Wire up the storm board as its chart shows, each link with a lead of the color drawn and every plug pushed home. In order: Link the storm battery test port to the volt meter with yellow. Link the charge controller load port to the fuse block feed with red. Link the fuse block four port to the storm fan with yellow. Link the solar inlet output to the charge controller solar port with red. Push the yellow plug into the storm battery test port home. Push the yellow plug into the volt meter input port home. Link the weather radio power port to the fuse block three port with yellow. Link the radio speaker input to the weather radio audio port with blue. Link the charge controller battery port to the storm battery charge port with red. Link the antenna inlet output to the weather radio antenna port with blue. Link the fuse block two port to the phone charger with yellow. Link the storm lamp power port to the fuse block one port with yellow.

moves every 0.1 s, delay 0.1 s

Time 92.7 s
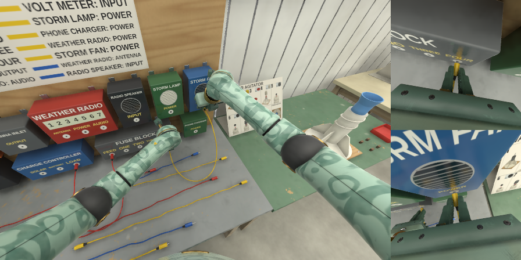C547 R509611386481583552594500535011e563576301 L467654368480583553594500535012e437602280 E500547

R496500511 L496500511
hold
R497500510
hold
hold
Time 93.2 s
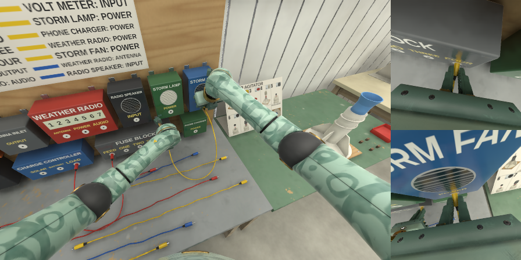C547 R509611386481584551594500535011e562575302 L466654370480583553594500535012e437601282 E500547

R499500504 L499500503
R501500499 L500500499
R501500498 L500500498
hold
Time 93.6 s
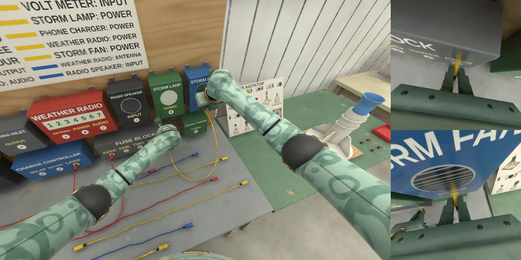C548 R510611384480583553594500535011e565577299 L467654368480582554594500535012e437602279 E500547

hold
R500500499500500500512 L500499499500500500512
hold
hold
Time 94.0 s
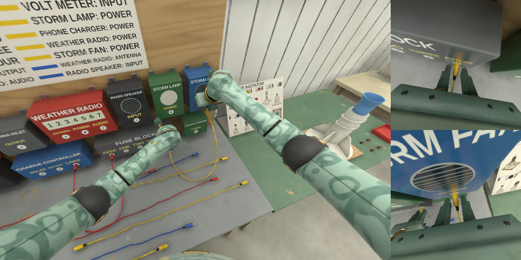C548 R510611385480583553594500535023e565578299 L467653368480582554594500534024e437602279 E500547

L500500499
L500500499
R501497498 L501498498
R502493495 L501495497
R503489491 L502492495
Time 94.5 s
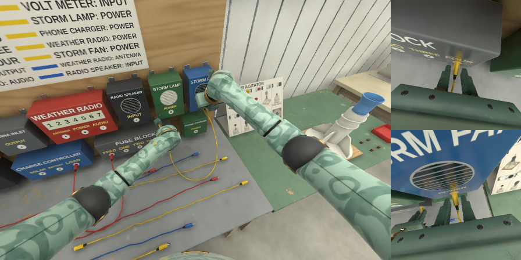C548 R510610384480583553594500535023e566578299 L467653367480582554594500534024e437602278 E500547

R504486486 L503489492
R508484479 L504487488
R511483472500501500500e523506493 L506486484
R514489467500503500500 L508486480
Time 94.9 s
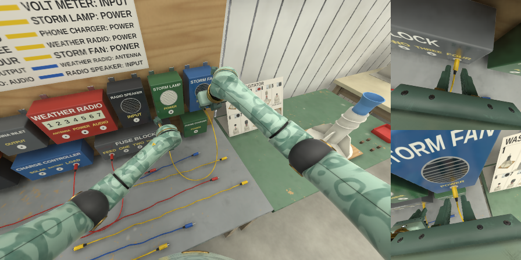C548 R513604377480582553594500534023e573580296 L469648363481582554594500534024e436604275 E500547

R515496465500506500500 L508488477500499500500
R517506464499511500500 L503489476499497500500
R518512464499514500500 L496489476499496501500e499509485
R519518464499516500500 L488490478500493501500
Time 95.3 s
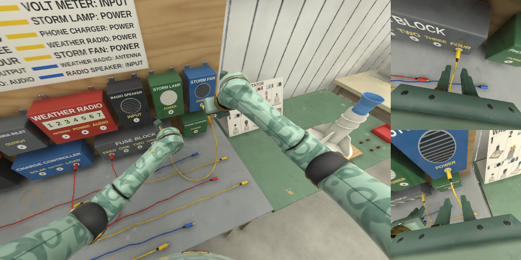C548 R520604362486582555597500523023e582587290 L471643354480582553593500537024e436609268 E500547

R519520465500518500500 L480492481500491500500
R519521465500519499500 L473492483500489500500
R520522465500519499500 L469492484500487501500
R520522465500519500500 L467492484500487501500e496506486
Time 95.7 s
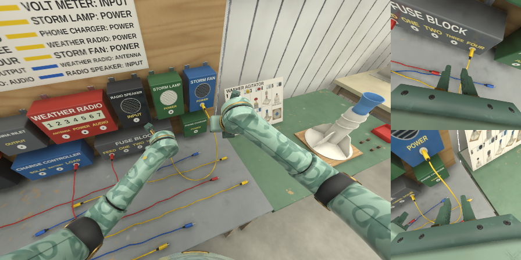C548 R528612347501582557600500497023e585596280 L461639346473582550587500549024e435612261 E500547

R520522465500519500500 L467492484500487500500e496505486
R519521465499519499500 L467492484500487500500e498505486
R519521465499519499500 L467492484500487501500e500504487
R520521465500519500500 L467492484500487501500e501504488
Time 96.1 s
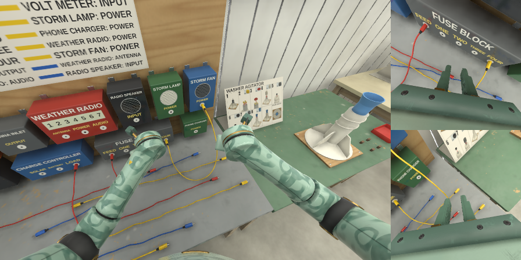C548 R536621333516582554596501470023e585605267 L447636339464582544577499564024e433614255 E500547

R520522465500519500500 L467492484500487501500e502504489
R520522464500519499500 L467492484500487501500e502503490
R520521465500519499500 L467492484500487500500e502502492
R520521465500519499500e492514458 L467492484500486500500e503502493
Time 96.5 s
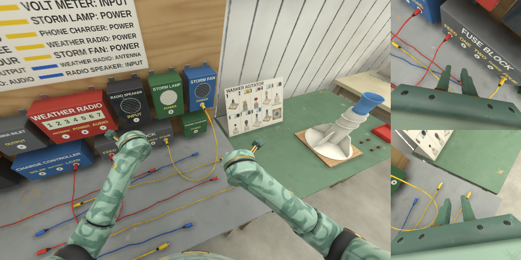C548 R544630320529582549586501449023e585611255 L435633333457582538565500576024e433616251 E500547

R519521465500518499500e487513454 L468492485499487501500e503502494
R517519469500517499500e485510456 L472493486499489501500e503501496
R515516474500514499500e486507462 L476494488500490500500e502501497
R510511481500510500500e489504472 L483496492500493500500
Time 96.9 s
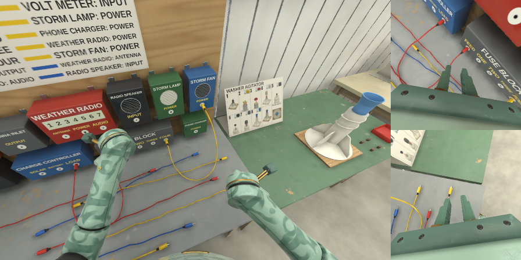C548 R552638306541582540570501428023e581616237 L422630327451582529551500586024e434616248 E500547

R506507487500507500500e493502483 L490497495500496501500
R503503494e496501492 L496498498500498501500
R502501498 L498499499
hold
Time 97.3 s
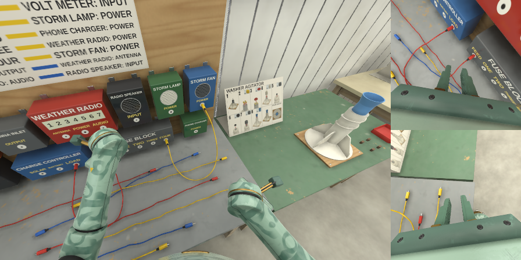C548 R555642300545582535561500421023e578617229 L417628324449582525544500590024e434617247 E500547

R500500500
hold
B500504503
B499510508
B498518513
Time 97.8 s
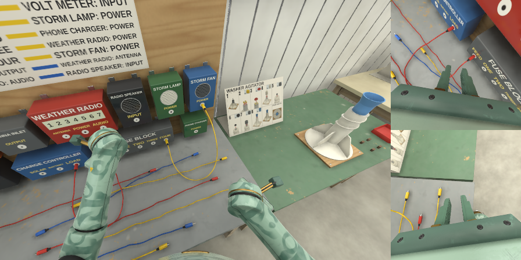C548 R555642300545582535561500421023e576617229 L416628324448582525544500590024e433617247 E500547

B497525518
B496532523
B496538528
B495542531
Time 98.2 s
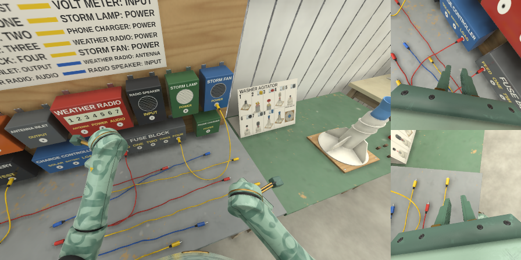C548 R555642300545582535561500421023e575617230 L416628324448582525544500590024e431617246 E500547

B494546534
B494549536
B494550537
B493551538
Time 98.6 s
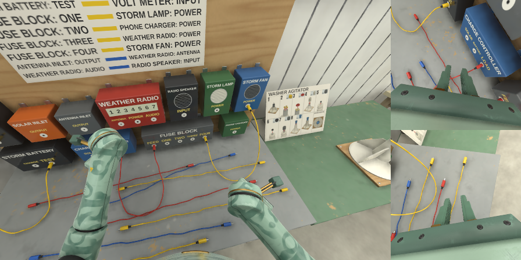C548 R555642300545582535561500421023e575617230 L416628324448582525544500590024e431617246 E500547

B493550537
B494548535
B495545533
B495540530
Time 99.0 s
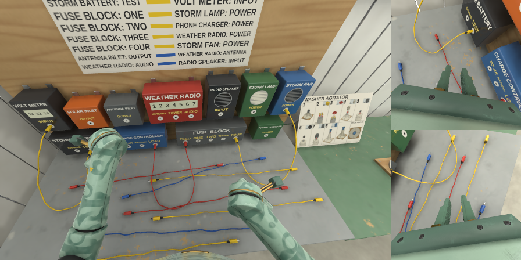C548 R555642300545582535561500421023e575617230 L417628324448582525544500590024e432617246 E500547

B496534526
B497529521
B497522516
B498514510
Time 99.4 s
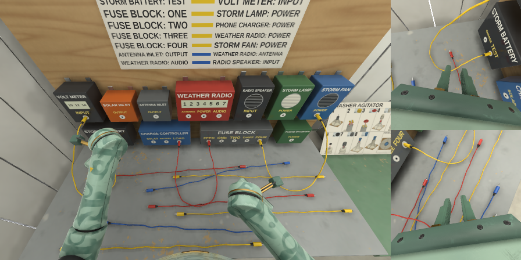C548 R555642300545582535561500421023e577617229 L417628324449582525544500590024e434617247 E500547

B500507505
hold
hold
hold
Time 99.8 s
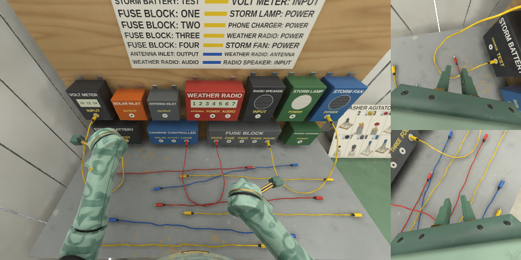C548 R555642300545582535561500421023e577617229 L416628324448582525544500590024e434617247 E500547

hold
R501501504500502500500 L499505496500498500500
R503503511500504500500 L498513493500496500500
R505505519500507500500 L494522487500493500500
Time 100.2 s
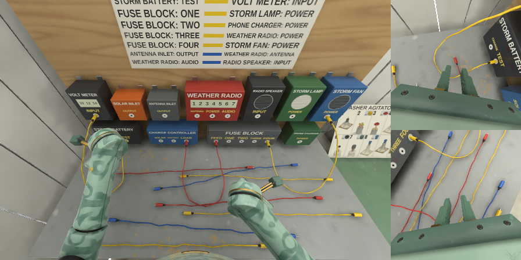C548 R556642301546582534560500420023e576617231 L416630323448582524542500591024e434617246 E500547

R507506526500511500500 L490529482500490500500
R509508533500514500500e485500530 L485531480501486500500e493502482
R511509538500515500500 L481529481501484500500e494501487
R511510540501515500500 L479524488500483500500e498500497
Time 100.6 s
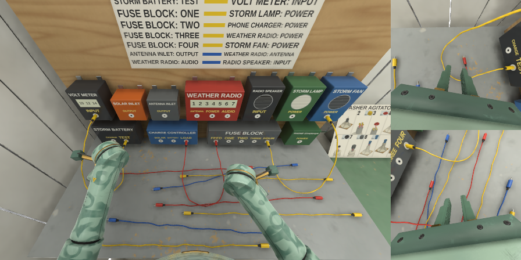C548 R559645313551582526545500411023e570617243 L411642316444582515526500597024e432618239 E500547

R511510540501515500500 L479519497500484500500
R511510540501515500500 L483514513500486500500
R510509539500515500500 L488512526500488500500
R509509536501514501500 L494510535500491500500
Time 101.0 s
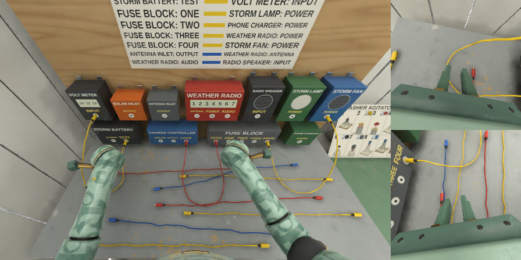C548 R564650330556582513523500403023e564613261 L403650318442582502504500600024e433616248 E500547

R509507531501512501500e496482536 L499508537500494500500
R507505522501508500500e499485528 L501505530501496500500
R504503514501505500500e499489518 L501503520501498500500
R502501506 L501501510
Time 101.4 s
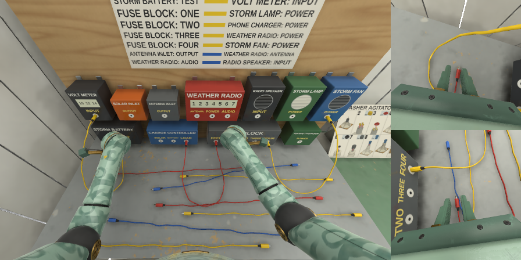C548 R567653342558582504508499400023e562606273 L402654331442582496494500600024e433612261 E500547

hold
hold
hold
R499505499500501500497 L500501500
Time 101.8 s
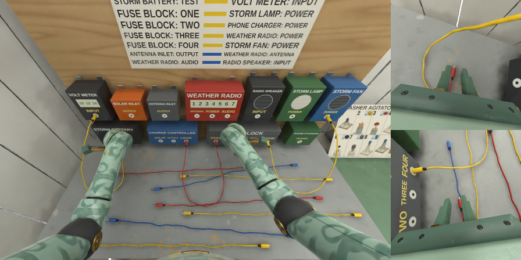C548 R567653343557582504507500400023e562606273 L402654333442582497494500600024e433611262 E500547

R499512498 L499504500
R498520497 L499506500
R498525497500501501500 L500508499
R498523497 L500509500500500499500
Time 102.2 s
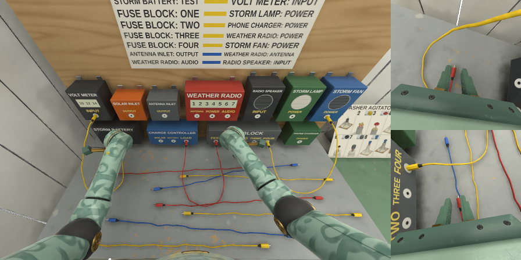C548 R566660342558582503506500400020e562605274 L402656333442582497494500600024e433611262 E500547

R499518498 L500510500
R499513500 L499509500500501500500
R500508501 L500510499e493500499
R499503504 L500510499
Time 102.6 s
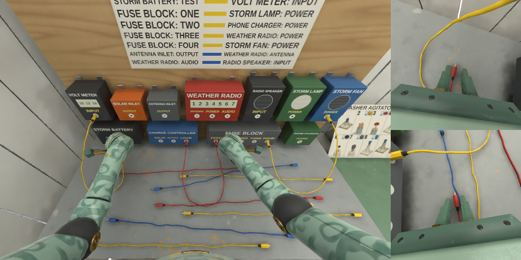C548 R566667342557582503505500400020e561604275 L402660333443582497495500600024e431611262 E500547

R499500506 L500511500
R499499506 L500511500
R500500504 L500512500
R500502502 L500511500
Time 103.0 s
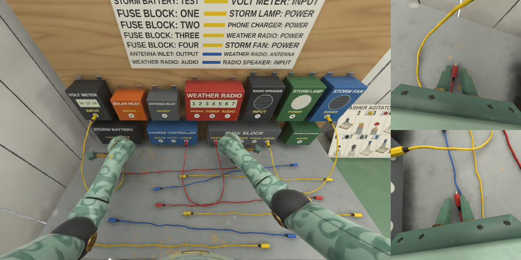C548 R566668344557582503505500400020e560602278 L402665333443582497495500600024e430611263 E500547

R500503501 L500510500
R500503500 L500507500
R500502500 L501503500
R500502500 L501501500
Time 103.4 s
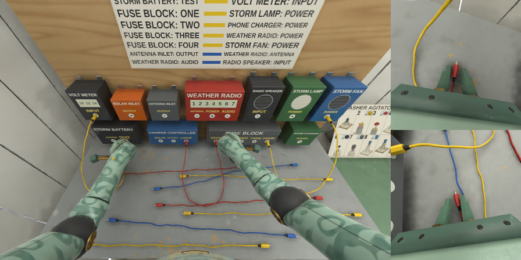C548 R566669345557582503505500400020e560602279 L402669333443582497495500600024e430610264 E500547

hold
hold
hold
R500500500
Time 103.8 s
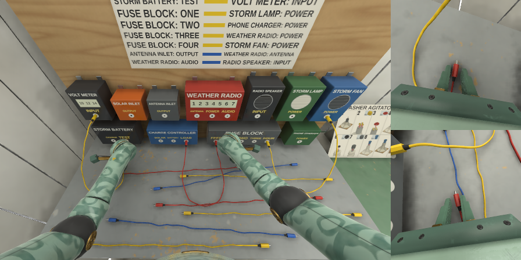C548 R566669345557582503505500400020e560602279 L402669333443582497495500600024e430610264 E500547

R500499501
R500500503
R500501505
R500502503
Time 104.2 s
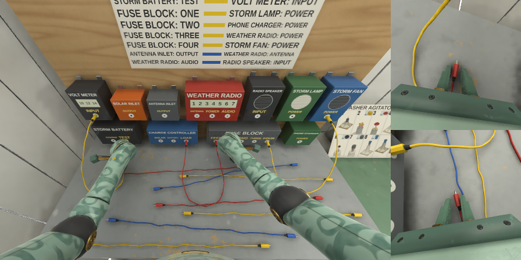C548 R566668345557582503505500400020e559601280 L402669333443582497495500600024e430610264 E500547

R500504501
hold
hold
hold
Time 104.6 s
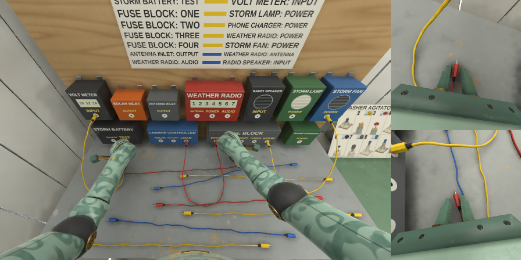C548 R566669346557582502505500400020e559600281 L402669333443582497495500600024e430610264 E500547

hold
hold
R500500500
R500497500
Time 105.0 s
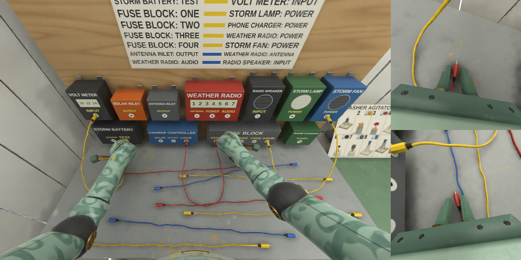C548 R566669346557582502505499400020e559600281 L402669333443582497495500600024e430610264 E500547

R500498501
R500499502
R500499504
R500499506
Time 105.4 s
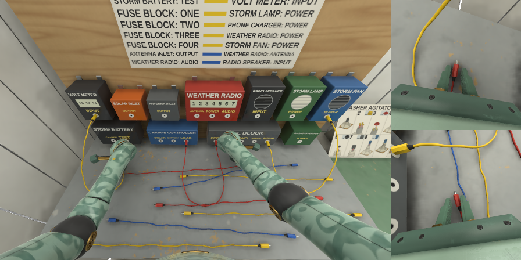C548 R566668347557582503505500400020e559600281 L402669333443582497495500600024e430610264 E500547

R500500505
R500502502
R500504500
R500504500
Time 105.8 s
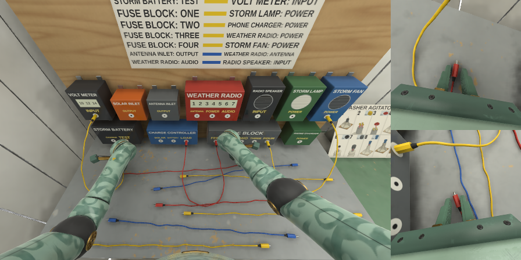C548 R566669348557582503505500400020e558598283 L402669333443582497495500600024e430610264 E500547

hold
hold
hold
R500501500500500500479 L500500500500500499477
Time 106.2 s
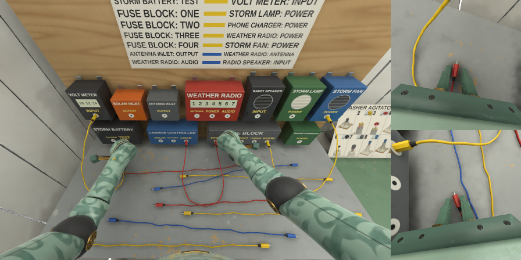C548 R566669348557582503505500400020e557598283 L402669333443582497495500600024e430610264 E500547

R500502500
L500501500500500500500
hold
L500500499
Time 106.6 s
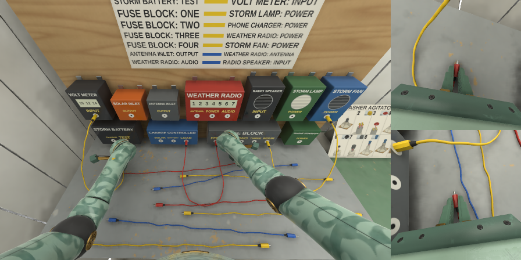C548 R565669349558582503505500400011e557598284 L402669333443582497495500600011e430610264 E500547

R499499499 L500497499
R499495497 L501493500
R498488493500499500500e511511487 L503487499500502500500
R497482487500498500500e512516480 L504482496500504500500
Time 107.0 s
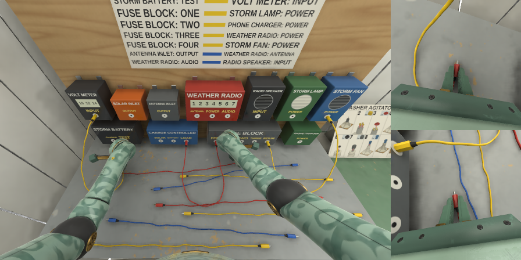C548 R565667347557582503506500400011e559600280 L403666333443582498496500600011e430611262 E500547

R496480478500495500500e512522469 L503480492500507500500
R496479469500492499500e512525460 L502479489500510500500
R497480460500490499500e513526453 L502481485500514501500
R498482454499489499500 L502483481500516501500
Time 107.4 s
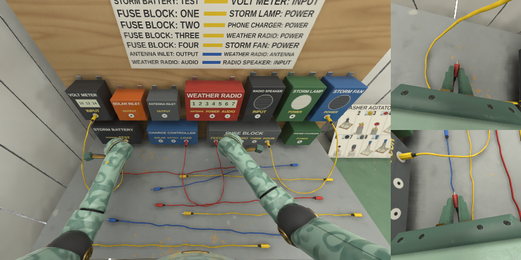C548 R563658335555583511517501401011e565611264 L404658328444582507512500599011e428614253 E500547

R499485451499490499500 L501485476500515500500
R498487450499492499500e501515446 L501486472500513500500e484503462
R499490449499495499500 L503487468499510501500e487502462
R500492448499497499500e496507447 L509489466499508500500e493501463
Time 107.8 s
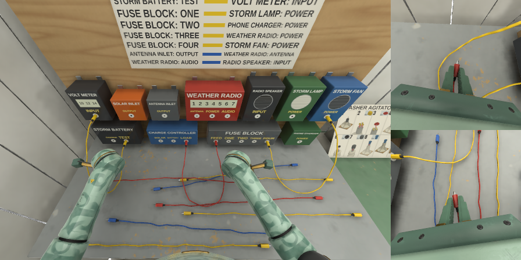C548 R562653314554583517529501404011e567618241 L405652317446582518531499595011e422616236 E500547

R501494447e494504446 L519491472499508500500
R500494449 L528493480500510500500
R496493458500498499500e495497458 L539496491500514501500
R492490471500495499500e495496469 L547498500500517500500
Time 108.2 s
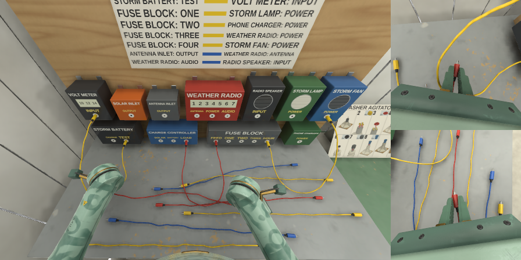C548 R562649294554582519532501405011e566618220 L417648308449582527546499589011e423616226 E500547

R488486489499492499500 L551498505500518500500
R484483505499488500500 L553498506500518500500e507502506
R479480519500485500500 L553498506500519500500e506501508
R478478527500483500500 L551499505499519499500e507501509
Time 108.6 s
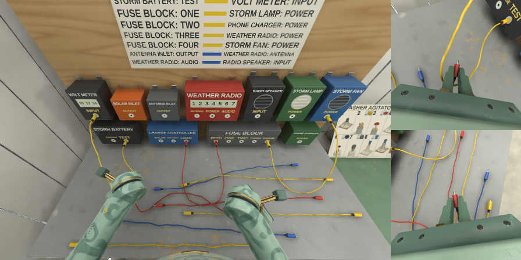C548 R555642294550582527548500412011e564618220 L439647310458582539568500573011e426617228 E500547

R479480528500484500500 L546499505500516499500e508501510
R482483524500486500500 L540499504500513499500e507502509
R488488517500490500500 L531499501499510499500
R493492510501494500500 L523500496499507498500
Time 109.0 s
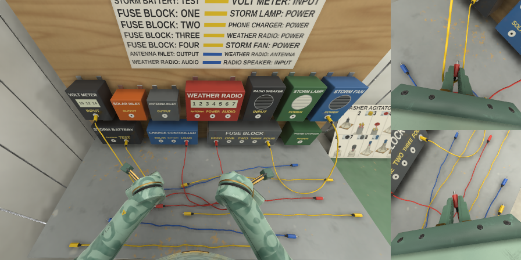C548 R548635304544582536564499424011e562619229 L454646313465581547581501558011e429618231 E500547

R497495503 L516501494499504498500
R500498499500499501500
hold
hold
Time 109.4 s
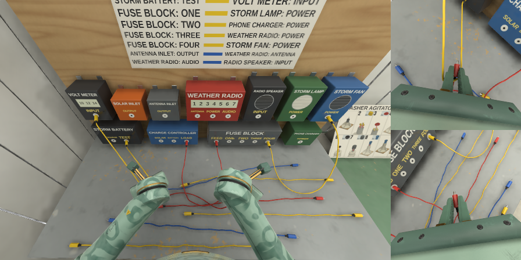C548 R546634305542582538566500425011e562619230 L456646313467581549583501555011e429618232 E500547

hold
hold
R503499498
R503499497
hold
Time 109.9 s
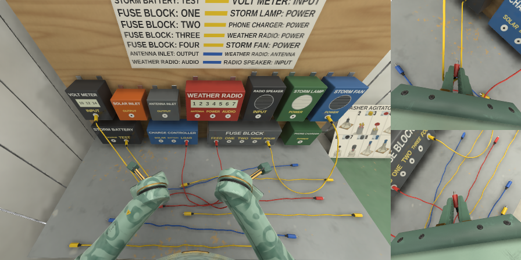C548 R547634305543582538566500425011e562619230 L456646313467581549583501556011e429618232 E500547

hold
hold
B500502504
B501507517
L507501492 B501514534
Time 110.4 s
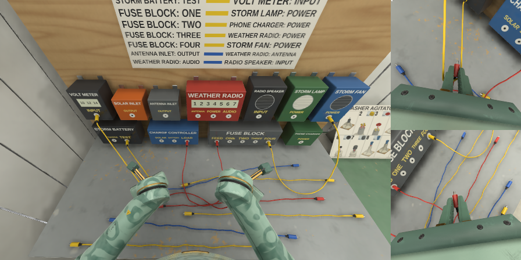C548 R547634305542582538566500425011e562619229 L456646313467581549583501555011e429618233 E500547

B501521549
B501525560
B501527565
B502527564
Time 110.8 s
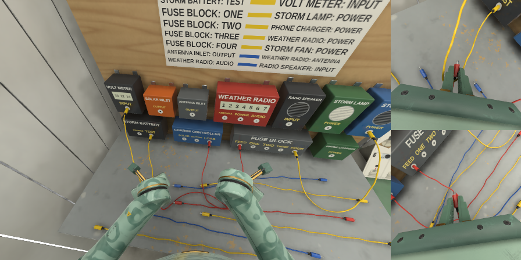C548 R547634305543582538566500425011e562619230 L458647312469582548583500555011e430618232 E500547

B502525558
B501520546
L500500496 B501513530
hold
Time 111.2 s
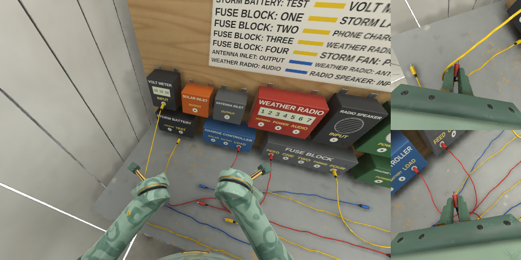C548 R547634305543582538566500425011e562619230 L458646313469582548584499555011e430618232 E500547

hold
hold
hold
hold
